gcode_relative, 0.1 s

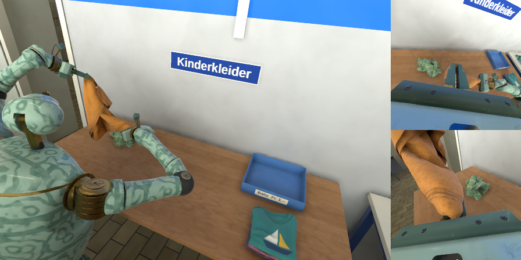R 536 19 1052, 35 88 -32, 93 -36 1, 3. L 514 202 1310, 78 -35 -52, -34 -93 13, 4. Base. Camera -220 -704 1665, 79 34 -51, 43 -90 6

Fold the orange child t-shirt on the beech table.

T1 G91 G1 X-0.5 Y-10.7 Z13.8 A0.6 B-0.3 C-1.0 S2.3
T2 G91 G1 X0.4 Y8.2 Z-7.3 A0.3 B0.0 C-0.8 S2.3
